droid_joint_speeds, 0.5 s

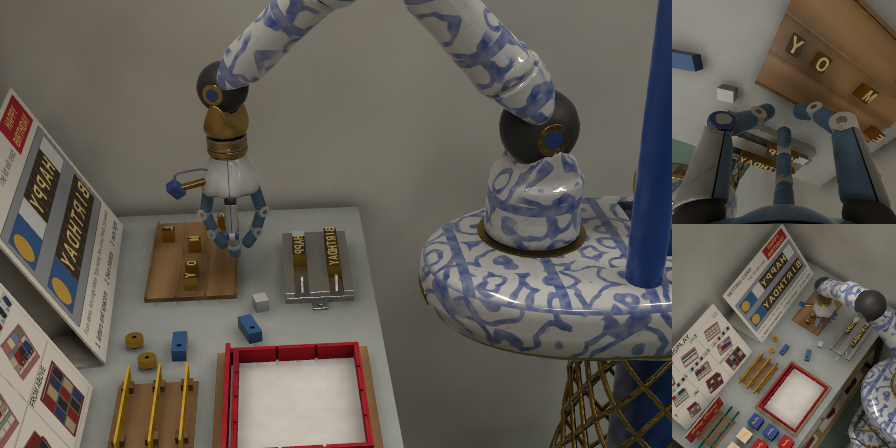R joints -9 33 -23 106 18 45 67, 502 -70 70, -1 1 -100, -2 -100 -1, 25, tips 0 -21 146, 18 11 146, -18 10 146. Torso joints 527. Base. Camera 454 1406 851, -6 -89 -46, -100 8 -2

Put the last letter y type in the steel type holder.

[-0.03, 0.29, 0.03, -0.52, 0.02, 0.21, 0.16, 0.81, 0.000, 0.000, 0.000, 0.000, 0.000, 0.000, 0.000, 0.000, 0.000, 0.000, 0.000, 0.000, 0.000]
